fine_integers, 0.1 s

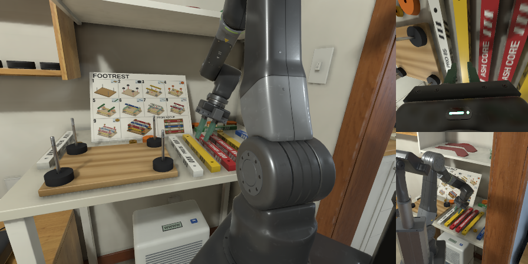R 366 -221 64, 21 32 -92, -52 -76 -38, 25. Base. Camera 12 324 286, 54 -79 -30, -82 -58 4
36621,-22074,6384,-26350,8189,-1579,2534,0,0,0

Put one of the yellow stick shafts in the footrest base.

36687,-21623,7115,-27817,8635,-1032,2534,-3,15,-2
